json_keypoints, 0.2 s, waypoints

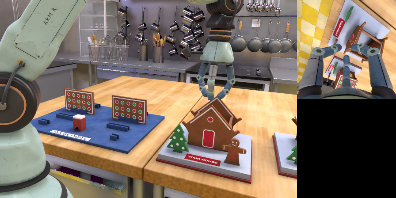R 340 -371 208, -6 2 -100, 100 0 -6, 29, tips 0 -23 146, 19 11 146, -20 11 146. Base. Camera -362 -467 385, 88 37 -28, 40 -92 3
{"arm": {"points": [347.0, -373.0, 328.2, 315.1, -370.9, 209.9, 364.4, -371.1, 206.9], "thumb": [0.0, -22.9, 146.5], "index": [19.3, 11.3, 146.0], "middle": [-19.9, 11.3, 146.4]}, "base": [0.0, 0.0, 0.000]}

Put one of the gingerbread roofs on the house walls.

{"arm": {"points": [369.0, -322.9, 332.2, 337.5, -319.9, 213.8, 386.6, -320.0, 211.0], "thumb": [0.0, -22.7, 146.4], "index": [19.4, 11.3, 146.0], "middle": [-20.1, 11.3, 146.4]}, "base": [-0.2, 0.1, 0.000]}
